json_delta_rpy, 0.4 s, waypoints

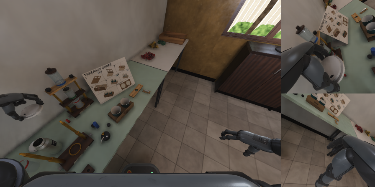R 249 -493 977, 2 1 -100, 77 64 2, 92, tips 17 -7 124, 29 101 124, 6 101 124, -13 40 67. L 377 553 1119, 0 1 -100, -97 23 0, 78, tips 16 1 123, 28 -94 124, 6 -94 124, -14 -43 56. Base. Head 0 49. Camera 128 0 1527, 66 0 -75, 0 -100 0

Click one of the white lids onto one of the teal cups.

{"right": {"position": {"x": 0.2, "y": -0.1, "z": 0.0}, "thumb": {"thumb_x": 0.1, "thumb_y": -0.5, "thumb_z": 0.0}, "index": {"index_x": 0.3, "index_y": -0.1, "index_z": 0.0}, "middle": {"middle_x": 0.0, "middle_y": 0.4, "middle_z": -0.1}, "ring": {"ring_x": -0.2, "ring_y": -0.2, "ring_z": -0.7}}, "left": {"position": {"x": 15.7, "y": -18.7, "z": -27.3}, "rotation": {"roll": 0.7, "pitch": -0.4, "yaw": 12.5}, "grip": 0.66, "thumb": {"thumb_x": 2.0, "thumb_y": -10.0, "thumb_z": 1.0}, "index": {"index_x": 0.0, "index_y": 5.0, "index_z": 1.0}, "middle": {"middle_x": -1.0, "middle_y": 3.9, "middle_z": -0.2}, "ring": {"ring_x": 0.1, "ring_y": 0.0, "ring_z": -0.1}}}
